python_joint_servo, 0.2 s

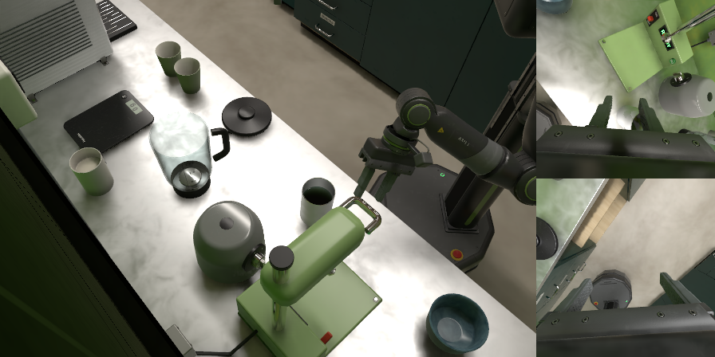R joints 48 11 68 13 -115 8, 641 -234 239, 0 0 -100, 0 -100 0, 110. L joints -2 29 124 2 -104 -72, 411 427 189, 30 43 -85, 91 12 39, 43. Torso joints 916. Camera 593 963 1034, 4 -55 -83, -100 -6 -1
right.servo_j([0.842, 0.194, 1.180, 0.232, -1.999, 0.140])
right.gripper.move(0.110)
left.servo_j([-0.037, 0.508, 2.166, 0.038, -1.820, -1.250])
left.gripper.move(0.043)
torso.move(0.916)

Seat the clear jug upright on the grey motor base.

right.servo_j([0.841, 0.194, 1.181, 0.232, -2.000, 0.141])
left.servo_j([0.038, 0.324, 2.105, -0.161, -1.777, -1.526])
